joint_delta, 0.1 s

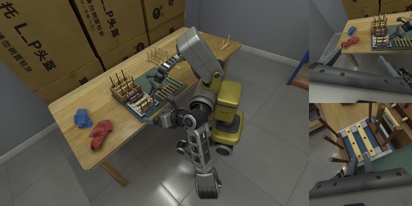R joints 84 33 -80 116 -109 65 29, 440 15 94, 34 50 -80, 82 -57 0, 20. L joints 113 117 -31 137 -53 91 0, 205 335 347, 85 -16 -50, -37 -86 -36, 110. Torso joints 240. Base. Camera -46 695 912, 38 -56 -74, -89 -43 -13

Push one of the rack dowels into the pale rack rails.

R529472491483522578565500 L501501499500500500499500 B500500500
